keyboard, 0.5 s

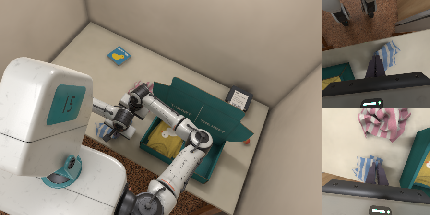R -42 1117 527, -21 98 4, 86 20 -47, 9. L -88 1118 446, -15 98 15, -86 -20 48, 3. Base. Camera 1179, 9 88 47, 99 -11 0

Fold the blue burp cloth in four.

R> d28 f28 s15 i1 j3 x4 L> d28 f27 s16 i2 j3 x2
